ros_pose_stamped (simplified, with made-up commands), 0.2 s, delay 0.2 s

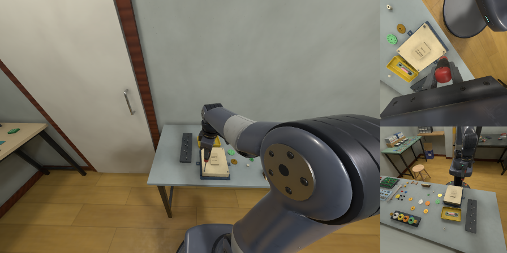R 410 79 1024, 1 0 -100, -94 35 -1, 31. Base. Camera 25 155 1505, 77 1 -64, 2 -100 0
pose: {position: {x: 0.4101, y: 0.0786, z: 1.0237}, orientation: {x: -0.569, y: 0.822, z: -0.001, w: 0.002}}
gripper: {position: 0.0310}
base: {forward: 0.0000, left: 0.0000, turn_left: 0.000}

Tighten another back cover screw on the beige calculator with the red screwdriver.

pose: {position: {x: 0.4084, y: 0.0797, z: 1.0204}, orientation: {x: -0.234, y: 0.972, z: -0.002, w: 0.002}}
gripper: {position: 0.0213}
